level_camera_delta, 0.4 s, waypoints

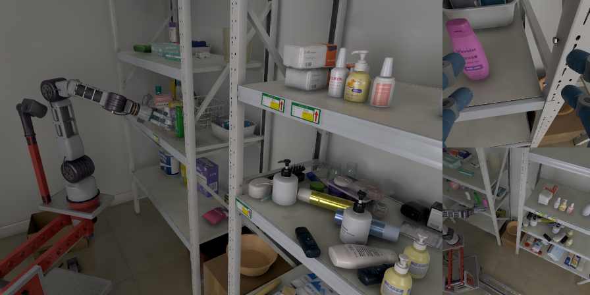R -265 436 1422, 81 44 38, 42 0 -91, 90, tips 19 -53 146, 18 53 147, -18 53 147, -18 -53 146. Base. Camera 627, 0 38 93, 100 0 0

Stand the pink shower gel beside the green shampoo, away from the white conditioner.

R496493489497503505501t500500500i500500500m500500500r500500500 B500500500
